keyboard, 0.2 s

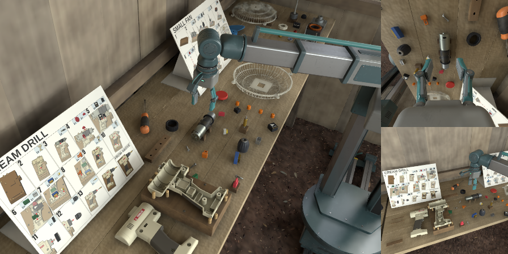R 82 769 970, 0 100 0, -89 0 46, 54. Base. Camera 920, 3 67 74, 100 -5 0

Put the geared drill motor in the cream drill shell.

B -24 0 0.0
